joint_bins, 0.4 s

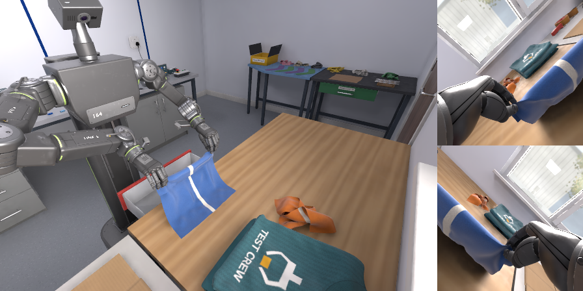R joints 88 32 -117 128 15 -81 109, 472 -53 930, 31 4 -95, 94 10 31, 0, tips 14 38 101, 17 50 105, 4 47 104, -11 45 102, -23 46 92. L joints 6 41 -22 134 11 -71 39, 472 195 931, 31 -3 -95, -95 9 -31, 0, tips 15 -36 102, 18 -49 106, 3 -46 104, -10 -42 102, -23 -45 92. Torso joints 740. Base. Camera 964 -322 1412, -55 64 -54, 77 64 -3

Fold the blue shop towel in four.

131 119 111 127 135 131 144 0 128 128 128 128 128 128 128 128 128 128 128 128 128 128 128 117 129 125 128 127 126 130 2 128 128 128 128 128 128 128 128 128 128 128 128 128 128 128 129 128 128 128
